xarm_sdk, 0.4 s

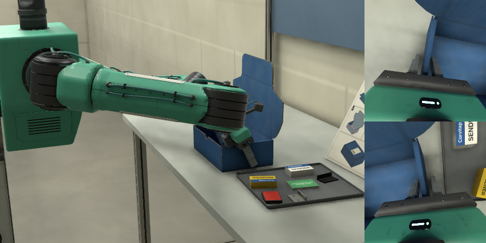R 637 -106 25, 43 1 -90, 0 -100 -1, 30. L 634 138 26, 42 1 -91, 1 -100 0, 30. Base. Camera -36 -1608 602, 28 92 -27, 95 -30 -3
right.set_servo_cartesian([636.8, -105.5, 25.0, -179.3, -25.2, -0.5])
right.set_gripper_position(232)
left.set_servo_cartesian([633.9, 137.9, 26.0, -179.8, -24.7, 0.4])
left.set_gripper_position(232)
base.move(0.0, 0.0, 0.0)

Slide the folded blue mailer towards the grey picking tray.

right.set_servo_cartesian([625.3, -104.8, 55.0, -179.2, -25.4, -0.7])
left.set_servo_cartesian([623.9, 137.9, 57.0, -179.9, -24.5, 0.4])
base.move(0.1, -0.1, 0.0)
